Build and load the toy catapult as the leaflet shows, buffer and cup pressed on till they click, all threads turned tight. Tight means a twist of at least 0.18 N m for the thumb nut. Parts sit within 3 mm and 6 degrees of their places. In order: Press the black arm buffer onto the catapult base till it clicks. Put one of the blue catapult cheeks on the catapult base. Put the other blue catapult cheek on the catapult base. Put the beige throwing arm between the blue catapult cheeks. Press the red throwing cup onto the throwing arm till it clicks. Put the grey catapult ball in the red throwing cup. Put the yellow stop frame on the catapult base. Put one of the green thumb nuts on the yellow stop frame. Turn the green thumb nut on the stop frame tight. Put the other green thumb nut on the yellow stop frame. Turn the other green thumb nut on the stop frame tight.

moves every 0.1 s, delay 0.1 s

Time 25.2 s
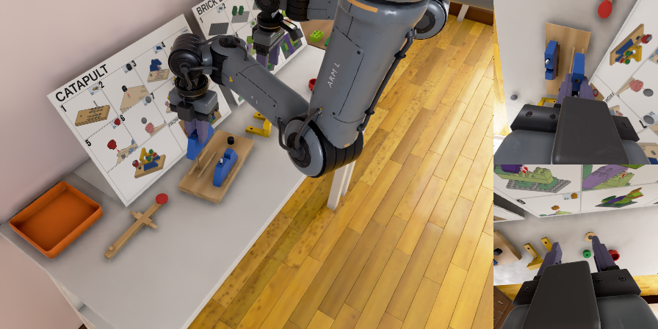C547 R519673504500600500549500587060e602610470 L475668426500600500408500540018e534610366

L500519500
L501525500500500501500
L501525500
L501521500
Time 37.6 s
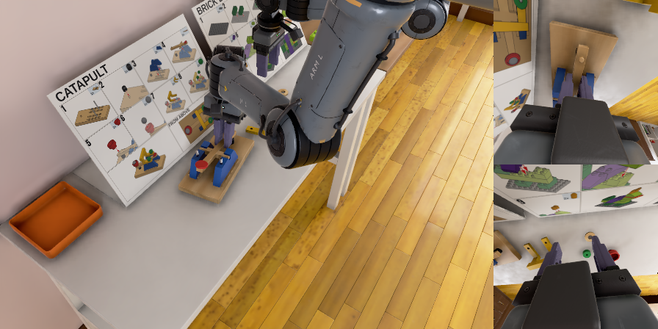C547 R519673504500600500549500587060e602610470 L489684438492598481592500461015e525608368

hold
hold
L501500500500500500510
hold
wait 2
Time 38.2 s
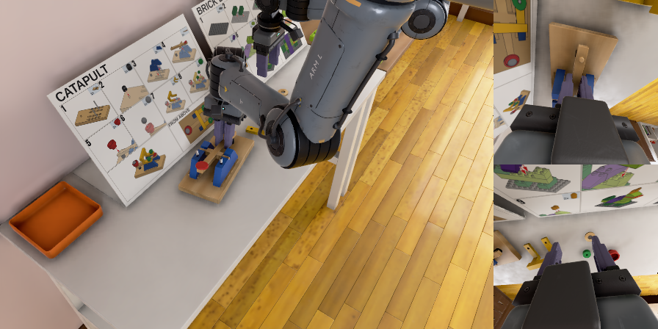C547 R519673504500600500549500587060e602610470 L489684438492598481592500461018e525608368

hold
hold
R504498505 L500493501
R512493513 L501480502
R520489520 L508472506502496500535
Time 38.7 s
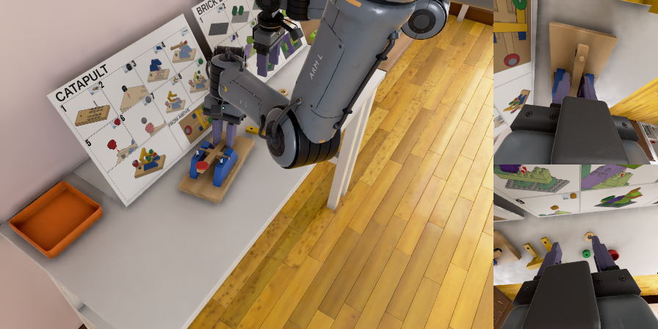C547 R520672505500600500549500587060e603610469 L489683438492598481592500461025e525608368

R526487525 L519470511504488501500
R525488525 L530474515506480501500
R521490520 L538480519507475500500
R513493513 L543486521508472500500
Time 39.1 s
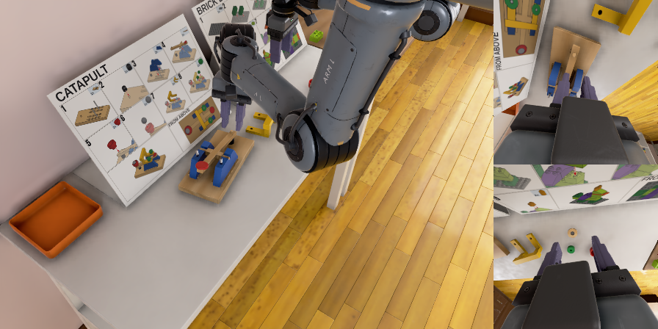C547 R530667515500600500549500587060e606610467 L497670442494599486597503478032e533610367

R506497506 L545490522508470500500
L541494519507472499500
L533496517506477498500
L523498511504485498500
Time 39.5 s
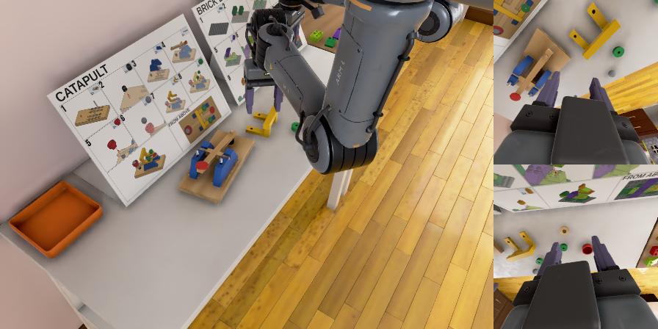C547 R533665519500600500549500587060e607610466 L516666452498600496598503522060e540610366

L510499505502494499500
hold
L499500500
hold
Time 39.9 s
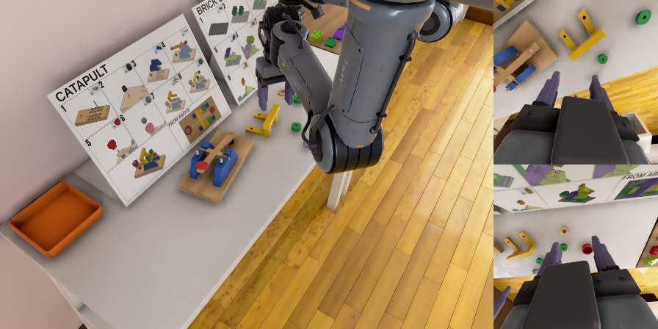C547 R533665519500600500549500587060e607610466 L522665455500600500594500535060e542610366

B499497500
B499489500
B499476500
B499464500
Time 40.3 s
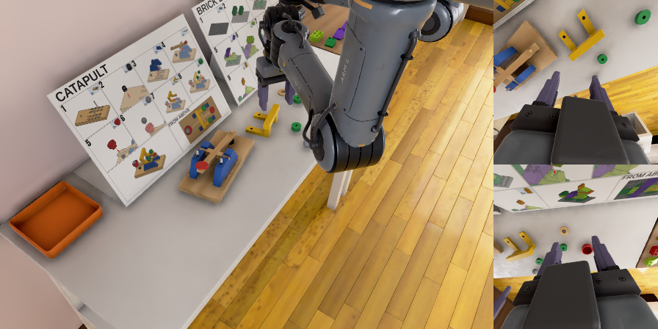C547 R534665519500600500549500587060e608610468 L522665455500600499594500535060e543610368

B499454500
B499447500
B498441501
B498438501
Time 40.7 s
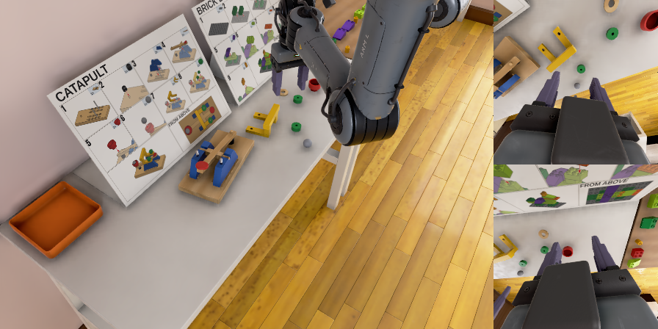C547 R543665534500600500549500587060e618610484 L531665470500600500594500535060e553610385

B498438500
B498441500
B498446500
B499453500
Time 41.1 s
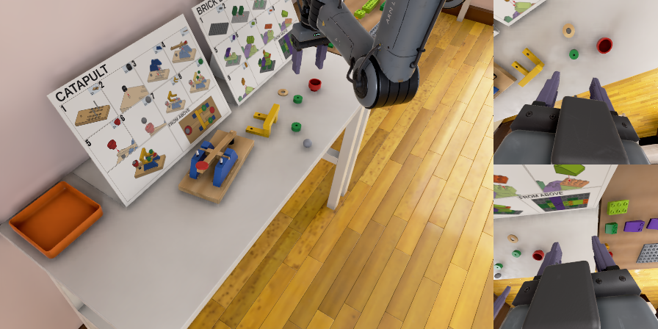C547 R559665561500600500549500587060e632610508 L547665497500600500594500535060e568610408

B499463501
B499474501
B500486500
hold
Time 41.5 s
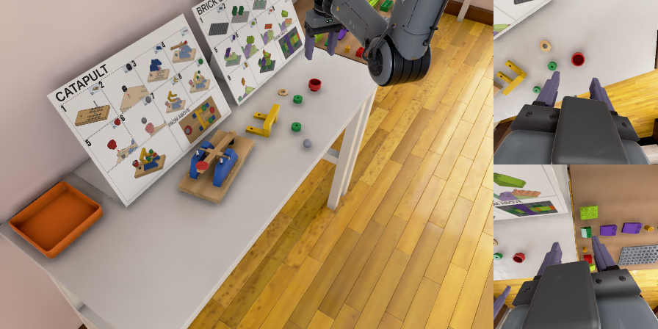C547 R567665575500600500549500587060e641610523 L556665511500600500594500535060e577610423

hold
hold
hold
hold
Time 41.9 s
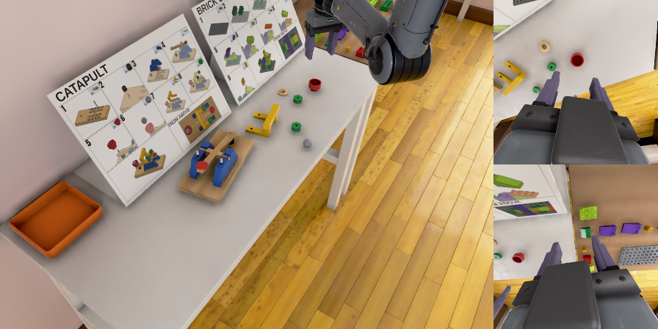C547 R567665576500600500549500587060e641610523 L556665512500600500594500535060e577610424

hold
hold
L500511500
L501522501
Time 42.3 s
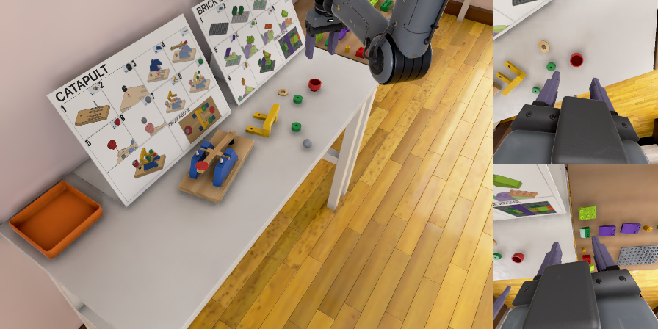C547 R568665576500600500549500587060e642610524 L556665512500600500594500535060e577610424

L501529501
L501531502
L501528501
L501522501
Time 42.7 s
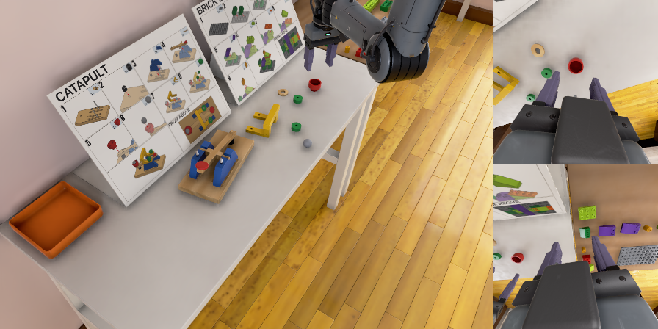C547 R568665576500600500549500587060e642610524 L557677513500600499594500535060e576610425

L500511500
L500503500
hold
hold
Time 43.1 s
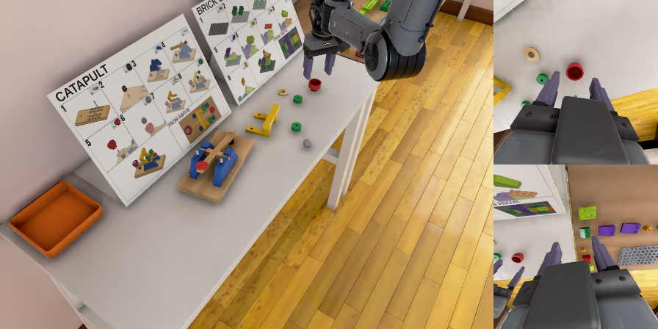C547 R568665576500600500549500587060e642610524 L557683513500600500594500535060e575610426

L499510500
L498521501501499500500
L498522501
L499519500500500500460
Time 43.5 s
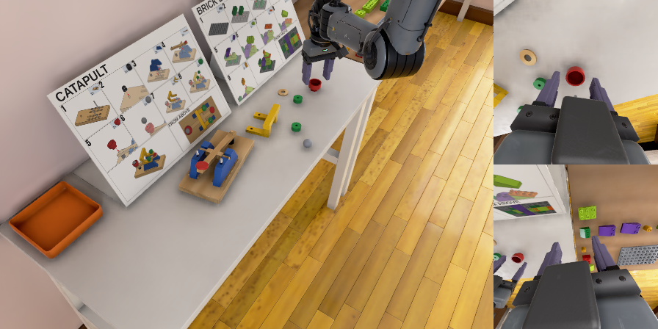C547 R568665576500600500549500587060e642610524 L557688513500600500594500535060e575610427

L500511500500500500460
L500503501500500500460
hold
L500500500500500500460
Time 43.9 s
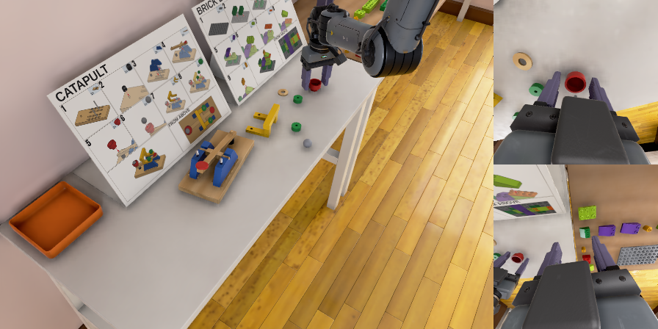C547 R568665576500600500549500587060e642610524 L556693513500600500593500536050e574610429

L500500500500500500460
L500500499500500500490
L500500500500500500490
L500500500500500500490
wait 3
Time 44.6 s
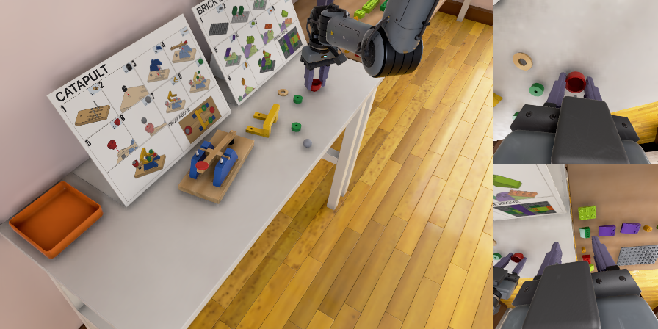C547 R568665576500600500549500587060e642610524 L556693513500600500593500536038e574610429

hold
L497486496
L491473491499500501500
L480475480498500501500
L471482471497500501500
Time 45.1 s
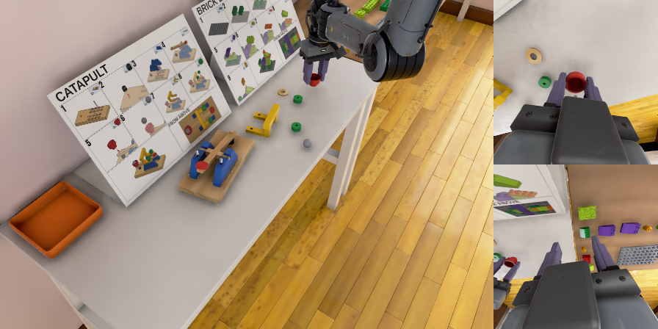C547 R568665576500600500549500587060e642610524 L554686510499600500593501535038e574610426

L467484466497500501500
L466485465497500501500
L465487465496500501500
L465488466496500502500
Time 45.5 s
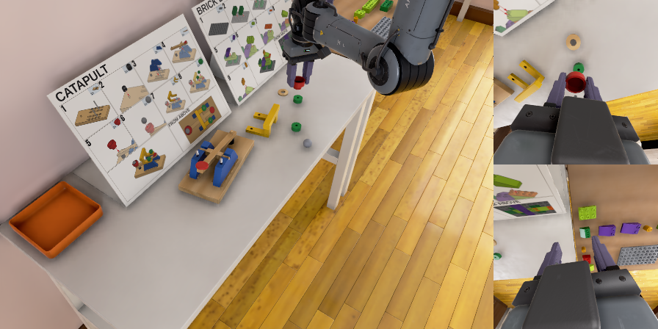C547 R568665576500600500549500587060e642610524 L541679497498600496593503535038e575610416

L465488465496500502500
L465489465497500502500
L465491465497500502500
L465492464496500501500
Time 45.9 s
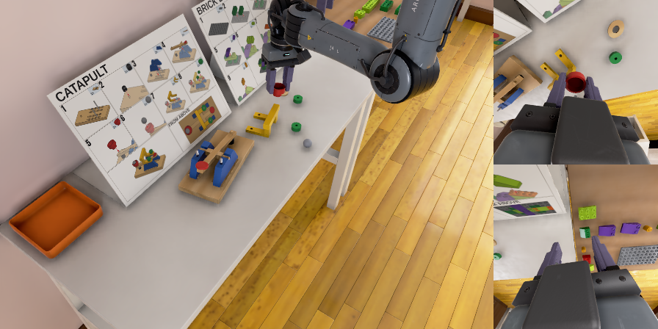C547 R568665576500600500549500587060e642610524 L525674481496600491593507535038e576610410

L464492464496500501500
L465493465497500502500
L465494465497500502500
L465495465496500502500
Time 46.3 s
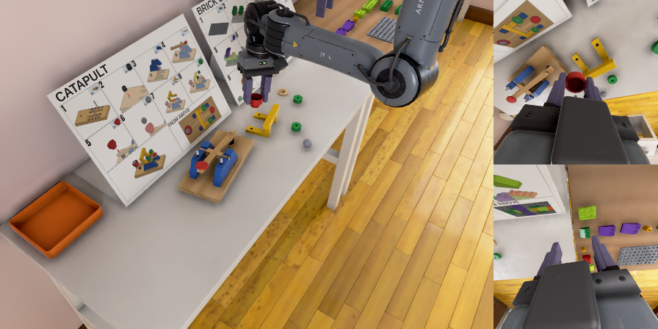C547 R568665576500600500549500587060e642610524 L507670463494599485593511534038e575609408

L469500470
L475508475498500501500
L486517486
L495522495499500501500
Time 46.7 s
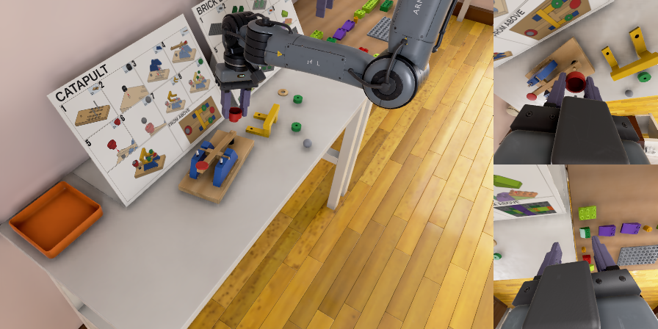C547 R568665576500600500549500587060e642610524 L495672451492598482593514534038e571609406

L500515500
L500505500
hold
hold
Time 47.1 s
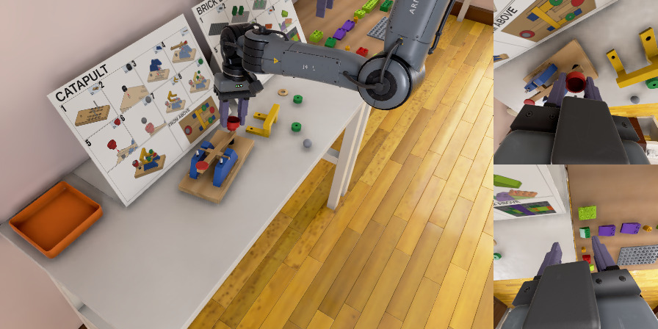C547 R568665576500600500549500587060e642610524 L494677450491598481593515534038e568608404

L500504500
L500509500
L499509499
L499508498
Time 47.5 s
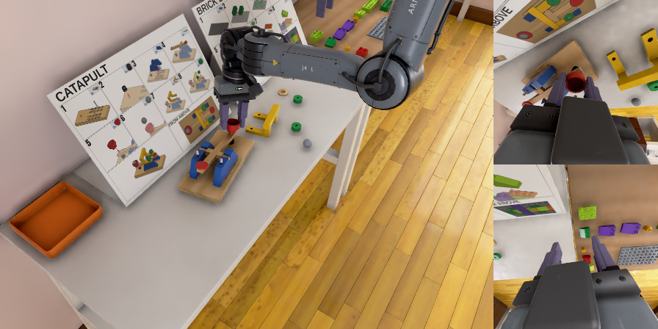C547 R568665576500600500549500587060e642610524 L494679450491598481593515534038e567608404

L500507499
L500506499
L500509498
L500510497
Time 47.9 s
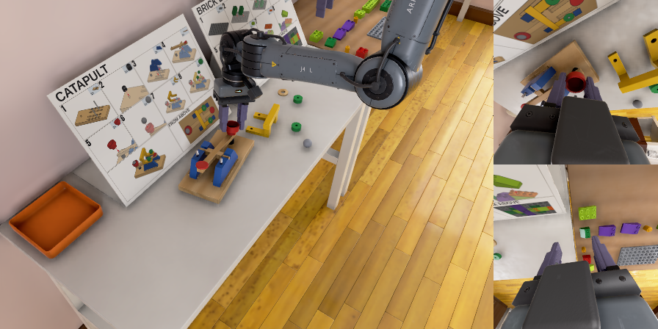C547 R568665576500600500549500587060e642610524 L494681450492598481593515534038e567608404

L500510497
L501509497
L501506498
L501502498500500500500
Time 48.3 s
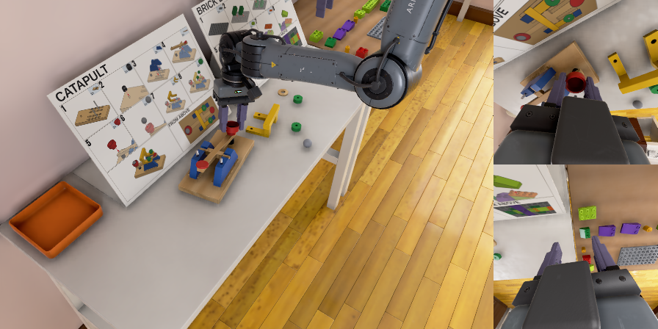C547 R568665576500600500549500587060e642610524 L494681450492598481593514534038e567608404

L502499499
L502496500
L500495500
hold
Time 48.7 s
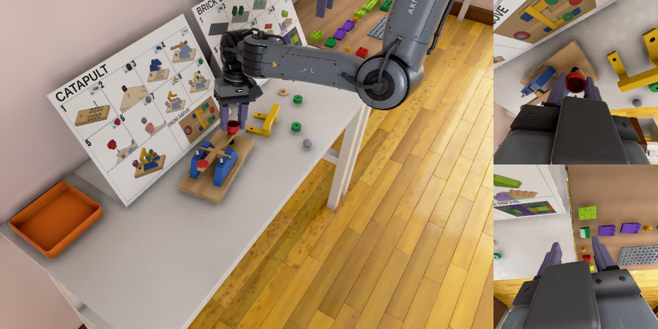C547 R568665576500600500549500587060e642610524 L494680450492598481593514534038e567608404

hold
hold
L500502500
L500505500500500500517
hold
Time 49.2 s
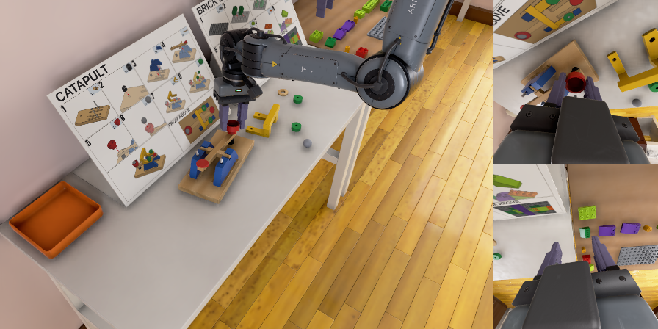C547 R568665576500600500549500587060e642610524 L494681450492598481593514534038e567608404

hold
hold
hold
hold
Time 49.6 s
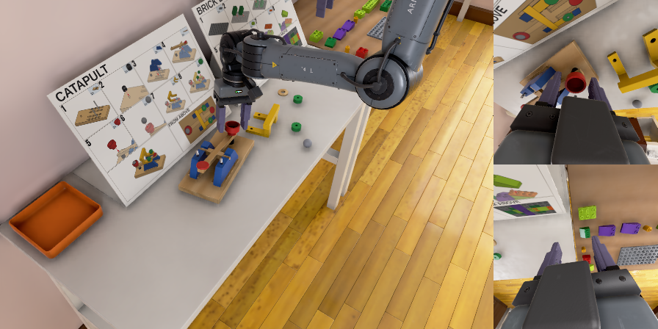C547 R568665576500600500549500587060e642610524 L494681450492598481593514534055e567608404

L500498501
L501486502
L504475503500498500491
L519479502502493500500
L535488500505487500500
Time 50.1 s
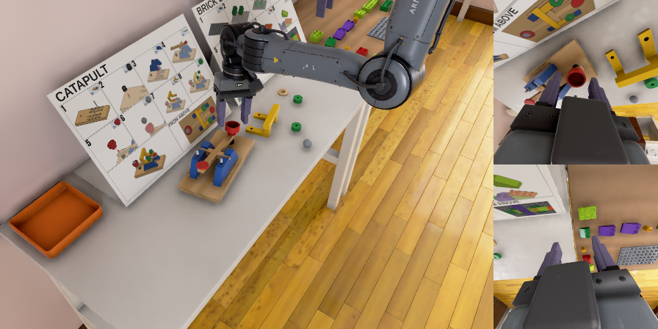C547 R568665576500600500549500587060e642610524 L495675451492598481593514535055e569609405

L547500497506482500500
L551508497506480500500
L551512498506480500500
L551514499506480500500
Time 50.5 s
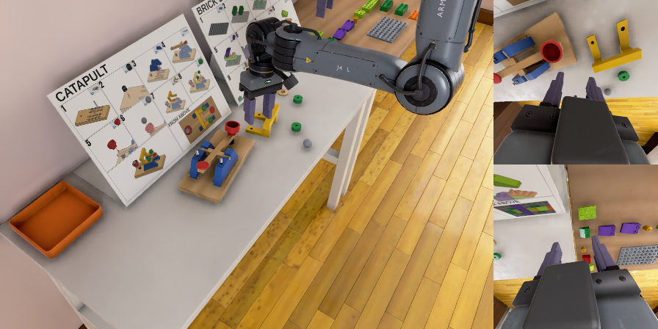C547 R568665576500600500549500587060e642610524 L514674450495599488581511558046e586607400

L551516498506480499500
L548517498506481499500
L541515499505484499500
L532512499504487499500
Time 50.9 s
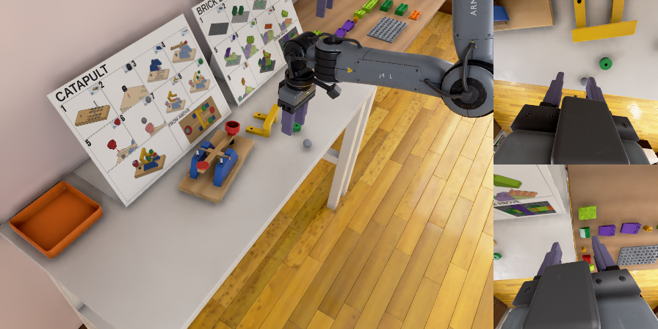C547 R568665576500600500549500587060e642610524 L536681449499600497559504581046e602602393

L517506499502493499500
L506502500
hold
L499500500
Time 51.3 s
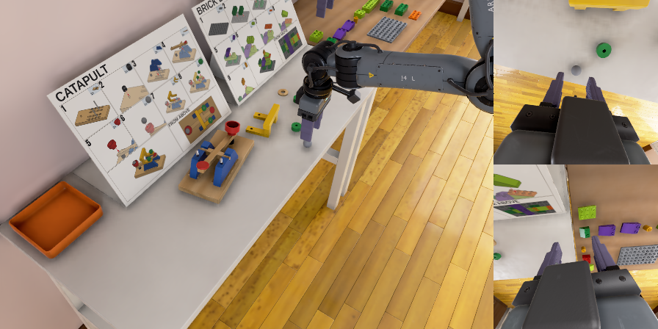C547 R568665576500600500549500587060e642610524 L545684449500600500549500587046e609599391

hold
hold
L499511501
L499521501
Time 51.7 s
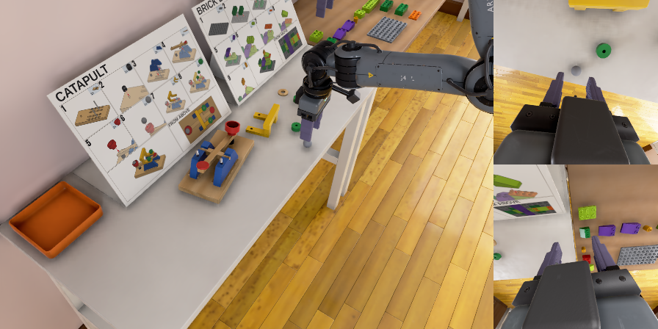C547 R568665576500600500549500587060e642610524 L545684449500600500549500587046e609599392

L500522501
L500519501500500500460
L500512500500500500460
L500504499500500500460
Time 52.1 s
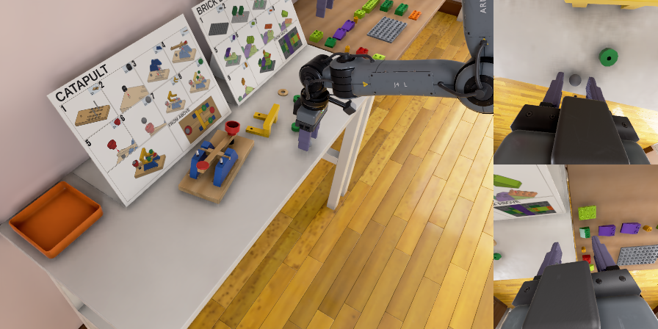C547 R568665576500600500549500587060e642610524 L545694450500600500549500587046e606601394

hold
L501499500500500500465
hold
L500500500
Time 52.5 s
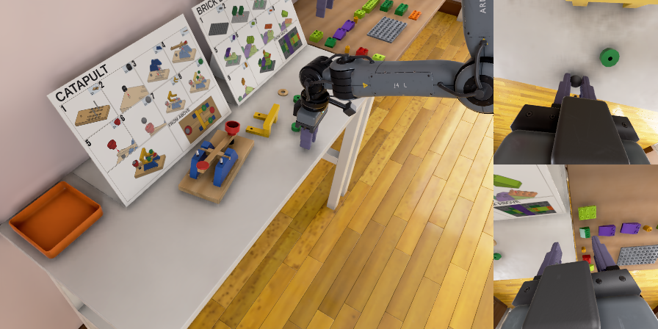C547 R568665576500600500549500587060e642610524 L545694450500600500549500587022e606601394

hold
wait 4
L495486500
L489472501499500501500
L476471501497500501500
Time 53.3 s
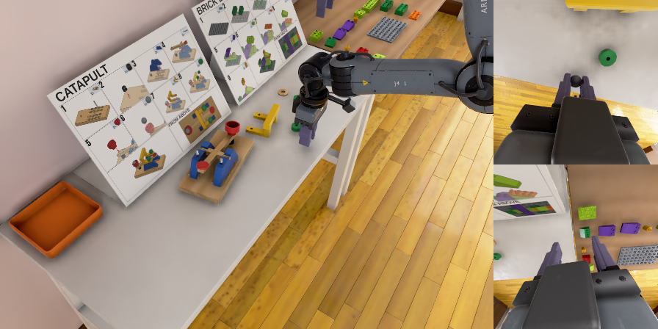C547 R568665576500600500549500587060e642610524 L544691450500600500549500587022e606601394

L462475501496500501500
L454478503495500502500
L452481503495500502500
L452484501494500502500
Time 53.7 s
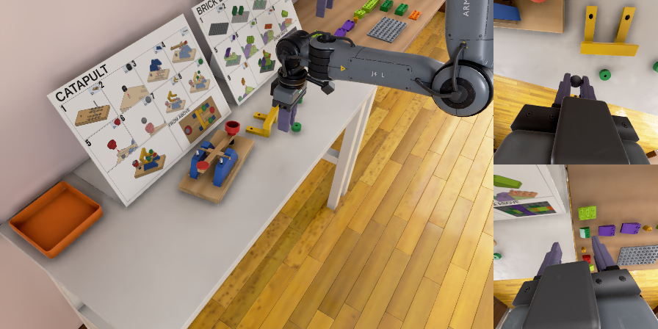C547 R568665576500600500549500587060e642610524 L529680450498600494549506587022e598604396

L452486502494500503500
L451488503494500503500
L452491502495500502500
L462498502496500502500
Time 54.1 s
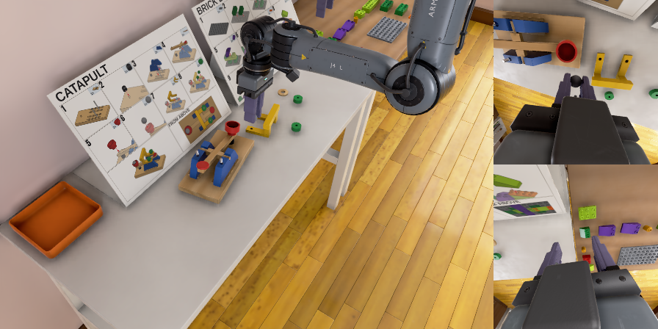C547 R568665576500600500549500587060e642610524 L505673451494599484548517586022e580608401

L474504501497500502500
L487505500
hold
hold
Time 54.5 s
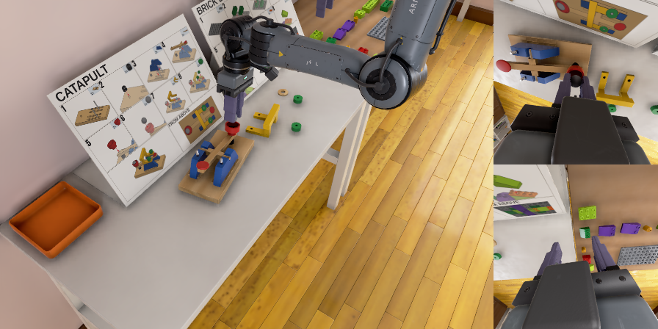C547 R568665576500600500549500587060e642610524 L495674452492598481548521585022e569608405

hold
L500504499
L500508499
L500509499
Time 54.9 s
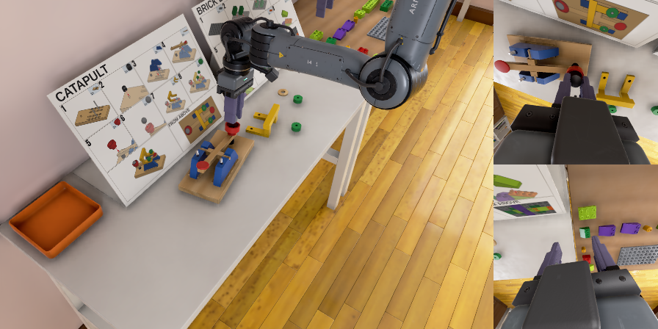C547 R568665576500600500549500587060e642610524 L495674451492598481548521585022e569608405

L500508499
L500505499
hold
hold
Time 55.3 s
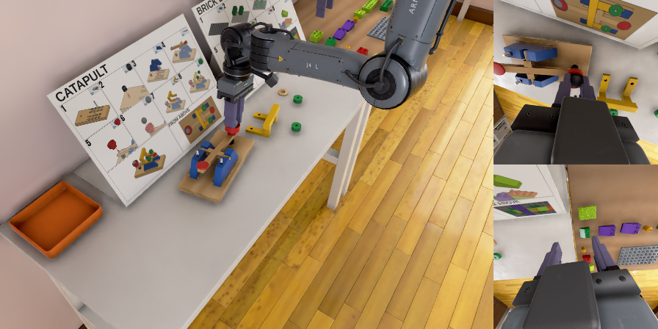C547 R568665576500600500549500587060e642610524 L495678451492598481548521585022e569608405

L500500500500500500513
hold
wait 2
L500497501
L501487502
